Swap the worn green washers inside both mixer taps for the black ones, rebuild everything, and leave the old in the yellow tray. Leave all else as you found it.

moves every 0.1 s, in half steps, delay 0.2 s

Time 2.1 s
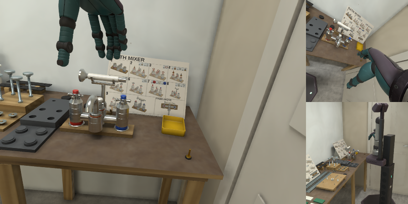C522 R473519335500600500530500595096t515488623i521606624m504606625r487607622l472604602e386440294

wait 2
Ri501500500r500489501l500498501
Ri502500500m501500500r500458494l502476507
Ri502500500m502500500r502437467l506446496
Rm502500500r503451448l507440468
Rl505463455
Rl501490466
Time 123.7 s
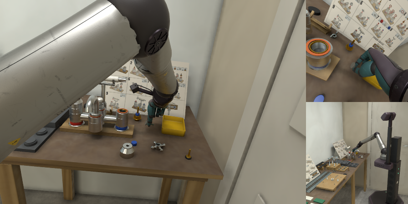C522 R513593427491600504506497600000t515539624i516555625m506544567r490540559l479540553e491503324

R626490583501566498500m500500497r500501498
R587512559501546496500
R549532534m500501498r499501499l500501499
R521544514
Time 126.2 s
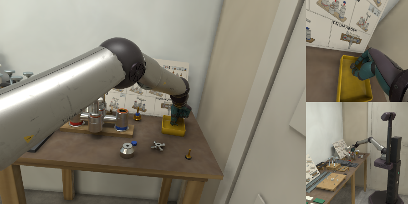C522 R538599444494600507549496587008t515530624i515564625m507543573r490541563l479539558e486521342

R499468497r500500502
Rr500500502
hold
hold
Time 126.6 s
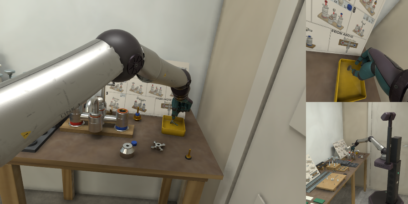C522 R538592444494600508549496587009t515530624i515564625m507544574r490540565l479539559e485518342

R504488463501498503500t500494500i500506500
R510480429502494505500
R515478391504488508500t500495500
R516482370505482510500
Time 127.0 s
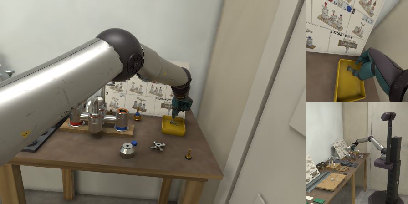C522 R538592442494600507548497587013t515527624i515567625m507544574r490540566l479539560e486515338

R517490362505480510500
R517494357504480512500
R517496357504480512500
R517498355504482512500
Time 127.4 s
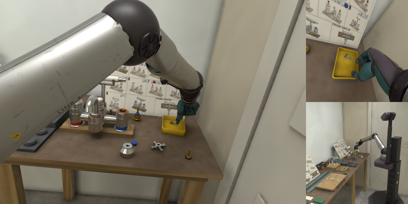C522 R541589422488599509541496591018t515524624i515570625m507544574r490540566l479539560e495504321

R519498356506480513500
R519498358506480513500
R516498372504482512500
R513498390503486510500
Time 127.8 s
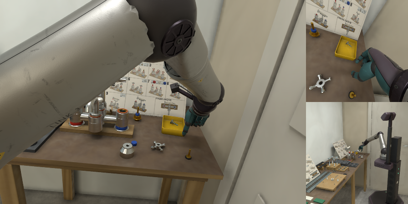C522 R544589400481598510532496595018t515524624i515570625m507544574r490540566l479539560e503501301

R507498426
hold
hold
hold
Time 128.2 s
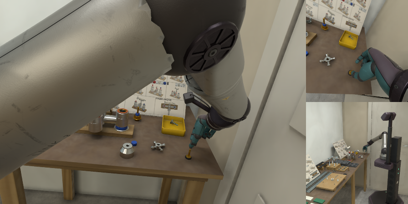C522 R546589384476597511525496597018t515524624i515570625m507544574r490540566l479539560e505501290

hold
R499512504t500505500i500495500
R497526509
R496536511i500495500
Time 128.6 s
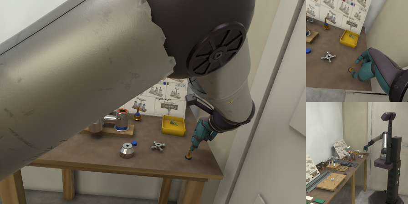C522 R546589383476596510525496597016t515525624i515569625m507544574r490540566l479539560e505501289

R497536509t501500500i500499500
R499528504t500504499i500495499m500500499r500500499l500500499
R497520501t500502500i500498500m499500500r500499500l500501500
R498512499t500502500i500496499r500500499
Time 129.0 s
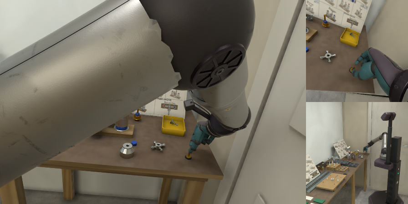C522 R546595385476596510525496597010t515529624i516564625m507544574r490540566l479539559e507504291

R498504499t500500501i500501501r500500501l500500501
Rt500502499i500497499r500501500l500499500
Rt500500501i500501500r500500501
hold
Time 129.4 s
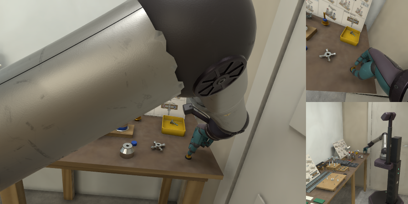C522 R546597385476596510525496597006t515531624i516561625m506544574r490540566l478539559e508505291

Rt500499501
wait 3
R498496499
hold
hold
Rt500507499i500497500
hold
Rt500506500i500496501
Rt500504500i500496500
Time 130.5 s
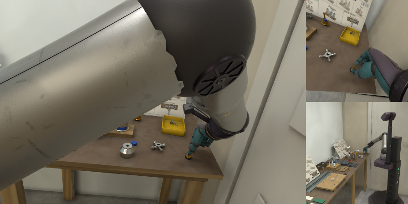C522 R546596385476596510525496597001t515536624i516560625m506544574r490540566l478539559e508505291

Rt499504500i500495500
Rt500505500i501494500
Rt500503499i501496499r500500499
Rt501507497i501492496m501500498r500500498l501501498
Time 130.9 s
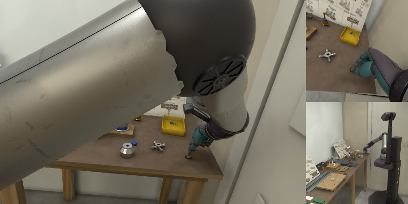C522 R546596385476596510525496597000t515539625i516557627m506544574r490540566l478539559e508505291

Rt502512495i502488494m501500497r500500497
Ri502490495m500500497r500500497l501501497
R496484499t501514496i502489496m500500497r500500497
R494456500t501513496i502488496m500500497r500500497l500500498
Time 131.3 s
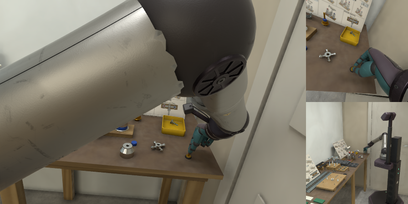C522 R546596385476596510525496597000t515539624i516555625m506544572r490540564l479540557e508505291

R478428507500498500500t501512496m500500497r500500497l500500498
R455406520500496500500
R426400535500492500500m500500497r500500497l500501498
R406400545500492500500
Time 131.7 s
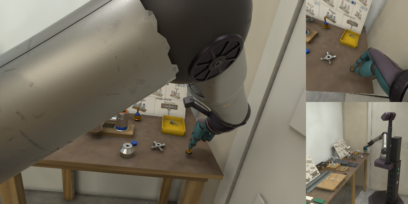C522 R544588386476596510524496597000t515540624i516556626m506544568r490540560l479540554e505500291

R390412552500490500500m500500497r500501497l500501498
R381426555500490500500
R370444560500490500500m500500497l500501498
R368462561500490500500t502512496m500501498r499501499
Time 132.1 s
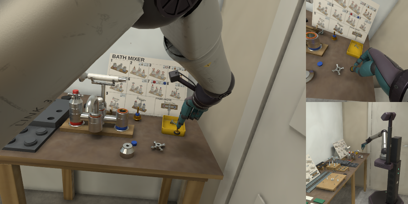C522 R528574394475597509520496598000t515540624i516556626m506544565r490541557l478541552e495490294

R363478564500490500500
R363488564500490500500
R363492564500490500500r500502499
R363494564500490500500
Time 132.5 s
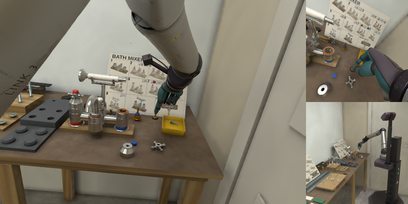C522 R508569404475597507514496599000t515540624i516556626m506545563r490542556l478542551e487484299

R370498560500490500500
R386502553502492501500
R415506538502494501500
R450504522
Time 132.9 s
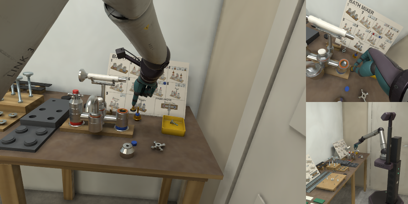C522 R487569414475597506509496600000t515540624i516556626m506545563r490543556l478542551e481482306

hold
hold
hold
hold
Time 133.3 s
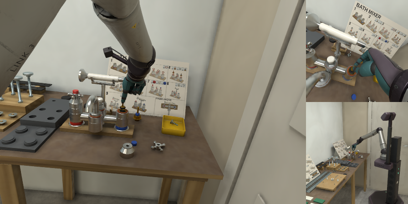C522 R481570417475597506508496600000t515540624i516556626m506545563r490543556l478542551e479482308

R499502496
R502508494
R502514494
R502518494
R502522494
R499526496
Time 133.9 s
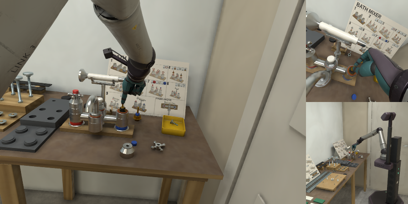C522 R481571416474596506508496600000t515540624i516556626m506545563r490543556l478542551e480483308

R499526496
R499526497
R501520498
R501516498
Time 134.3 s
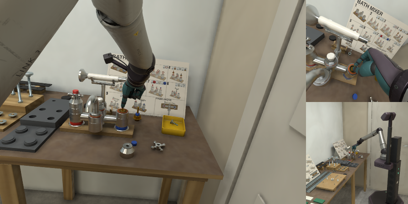C522 R481575416474596506508496600000t515540624i516556626m506545563r490543556l478542551e482484309

hold
hold
hold
hold
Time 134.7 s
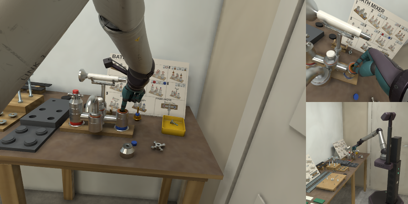C522 R481578416474596506508496600000t515540624i516556626m506545563r490543556l478542551e483485310

hold
Rt502509497i501490497
Rt501503499i501497499
Rt500499500i500501500
Rt500497500i500503500
Rt499495500i499505500
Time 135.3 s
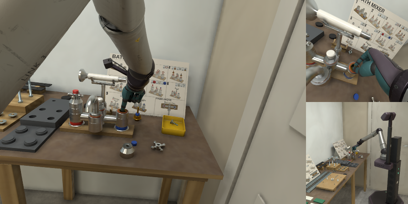C522 R481578416474596506508496600000t516539625i516556626m506545563r490543556l478542551e483485310

Rt499494499i499505499m500498503r500498504l500498504
Rt500496500i500502500m500499504l500499503
Rm500499507r500498507l501498506
Ri500499500m500500504r500500504
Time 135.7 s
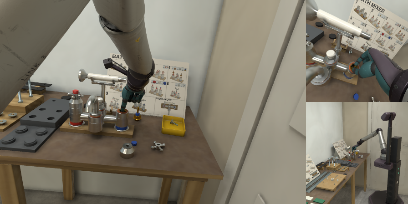C522 R481578416474596506508496600004t515534624i516561625m506544565r490542558l478540553e483485310

R498488499r500500504l500500503
R498478499m500500502l500500502
R500476500r500500502
R501484498m500500502
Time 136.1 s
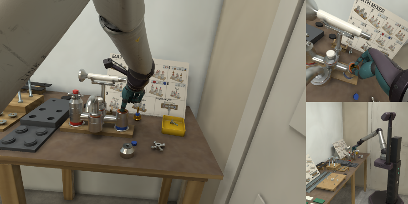C522 R481577416474596506508496600004t515533624i516561626m507544570r490541564l478539558e482485310

R501492498m500500502r500499501l501500501
Rm500500502r500499501
Rm500500502l500500501
hold
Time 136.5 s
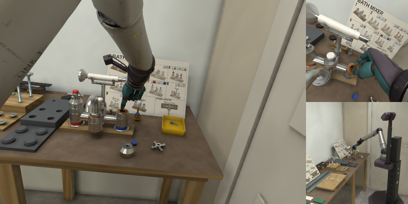C522 R481575416474596506508496600004t515533624i516561626m507544573r490540565l479539559e481484309

R501496503t500494500i499506500
R515484529499494502500t500486500i499514500
R531472562499488502500
R549470596499484504500
R560482617501480504500
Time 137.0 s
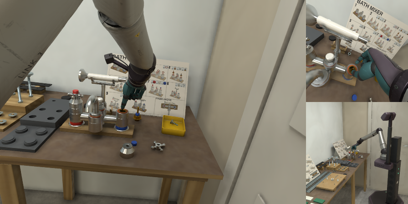C522 R483573419474596505506496600021t515522625i515572626m507544574r490540566l478539560e482486312

R562516619500478506500
R557552609500478506500
R547578589501480504500
R535580568501484503500
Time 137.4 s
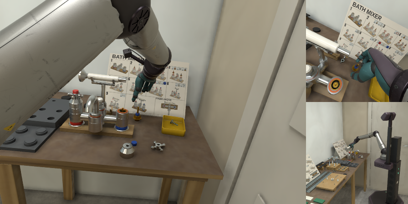C522 R492574438470596501494497600025t515519624i515575626m507544574r490540566l478539560e488503328

R521558542
hold
R504510506502498501500
hold
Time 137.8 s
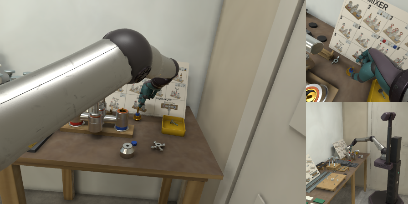C522 R497584446469595499487497599025t515519624i515575626m507544574r490540566l478539560e490519338

hold
hold
R494516498t500502500i500498500
R491534497t500506499i501494499l501500499
